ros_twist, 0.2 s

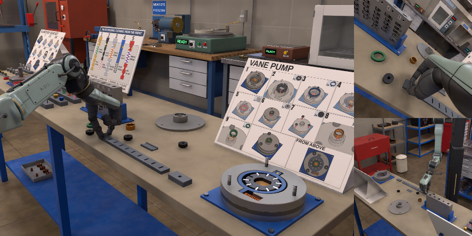R 220 461 27, 0 0 -100, 65 76 0, 3, tips 19 40 149, 21 73 150, 8 52 89, -13 48 79. Base. Camera 622 -575 430, -14 94 -31, 99 15 0

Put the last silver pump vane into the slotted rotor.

twist: {linear: {x: 0.000, y: 0.000, z: 0.006}, angular: {x: 0.00, y: 0.00, z: 0.00}}
gripper: {position: 0.000}
thumb: {thumb_x: 0.001, thumb_y: 0.016, thumb_z: 0.000}
index: {index_x: 0.000, index_y: -0.019, index_z: 0.001}
middle: {middle_x: 0.000, middle_y: 0.000, middle_z: 0.000}
ring: {ring_x: 0.000, ring_y: 0.000, ring_z: 0.000}
cmd_vel: {linear: {x: 0.000, y: 0.000}, angular: {z: 0.00}}
